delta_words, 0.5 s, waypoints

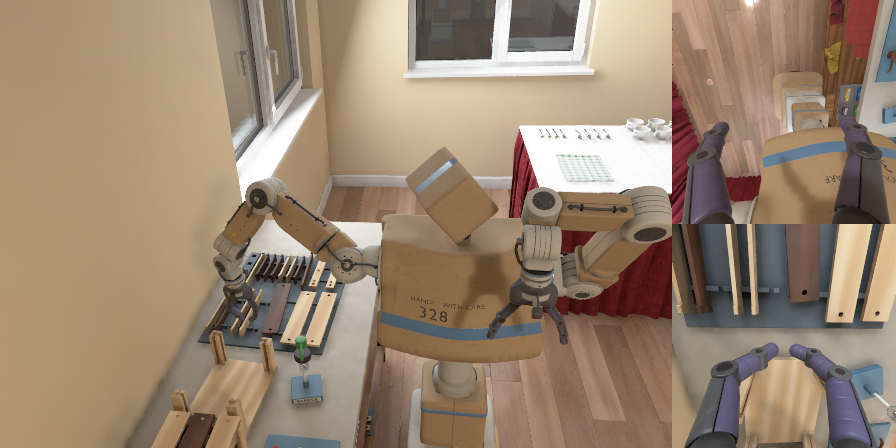R -354 1141 1394, 8 99 7, 97 -6 -22, 12, tips 0 -14 146, 0 14 146. L 357 832 912, 0 100 0, -98 0 18, 126, tips 0 75 146, 0 -74 147. Base. Camera 1271, -3 50 86, 100 6 0

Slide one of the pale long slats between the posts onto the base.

R away 2 tipaway 0 open 1t500500500i500500500 L away 2 tipaway 0 B379503506
